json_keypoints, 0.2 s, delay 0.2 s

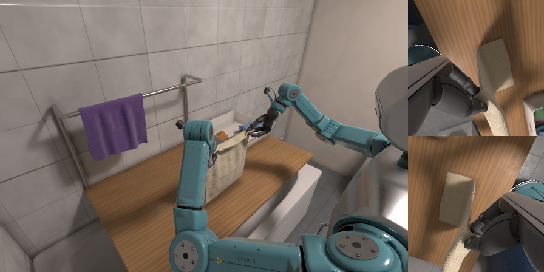R 541 -111 329, 40 85 -34, -14 -31 -94, 0, tips 14 36 125, 22 49 125, 5 48 126. L 542 111 329, 40 -85 -34, 14 -31 94, 0, tips 14 -38 125, 21 -50 126, 4 -49 126. Base. Camera 109 539 762, 64 -57 -51, -67 -74 -1
{"right": {"points": [492.9, -213.8, 369.3, 542.2, -108.4, 338.1, 539.3, -114.6, 319.3], "thumb": [14.2, 36.4, 124.9], "index": [22.3, 48.7, 125.1], "middle": [4.8, 48.3, 126.1]}, "left": {"points": [494.1, 213.6, 370.0, 543.2, 108.2, 338.8, 540.4, 114.3, 320.0], "thumb": [13.6, -37.7, 125.2], "index": [20.8, -50.4, 125.6], "middle": [4.0, -49.2, 126.4]}, "base": [0.0, 0.0, 0.000]}

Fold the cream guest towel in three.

{"right": {"points": [495.1, -213.7, 363.8, 544.3, -108.7, 331.4, 541.3, -114.9, 312.7], "thumb": [16.0, 50.3, 120.5], "index": [20.4, 39.1, 120.6], "middle": [4.9, 42.7, 123.2]}, "left": {"points": [496.5, 212.5, 365.1, 545.3, 107.3, 332.6, 542.3, 113.6, 313.9], "thumb": [16.5, -52.7, 120.4], "index": [19.8, -40.3, 122.0], "middle": [4.6, -43.2, 123.2]}, "base": [0.2, 0.0, 0.000]}
